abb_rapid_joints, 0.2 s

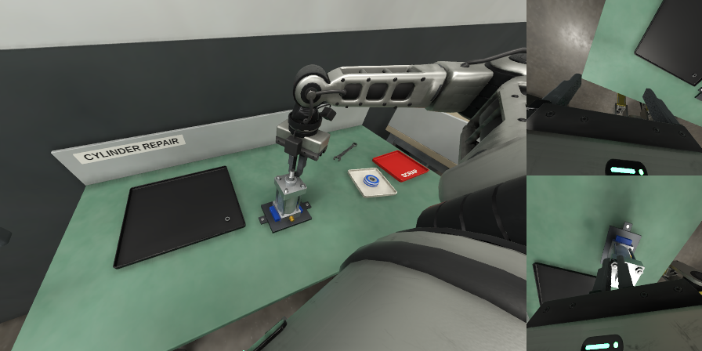R joints 109 75 -109 124 -86 87 -60, 349 -305 156, 0 0 -100, -95 -30 0, 12. L joints -31 133 36 112 123 -75 42, 395 257 253, 0 0 -100, 0 -100 0, 110. Torso joints 451. Base. Head -33 45. Camera 109 -44 477, 59 -39 -71, -54 -84 0
T_ROB_R: MoveAbsJ [108.9,75.0,-109.0,123.9,-86.3,86.9,-59.6], vmax, fine, tool0;
T_ROB_R: g_MoveTo 12.0;
T_ROB_L: MoveAbsJ [-31.4,133.2,36.0,111.5,122.9,-74.5,41.8], vmax, fine, tool0;
T_ROB_L: g_MoveTo 110.0;
Set_torso [451.2];
Set_base [0.0,0.0,0.0];
Set_head [-33.0,44.9];

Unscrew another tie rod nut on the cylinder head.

T_ROB_R: MoveAbsJ [108.2,74.5,-108.3,123.7,-86.4,86.9,-71.3], vmax, fine, tool0;
T_ROB_R: g_MoveTo 0.0;
T_ROB_L: MoveAbsJ [-31.3,133.2,35.9,111.6,122.9,-74.5,41.8], vmax, fine, tool0;
Set_head [-32.9,44.9];
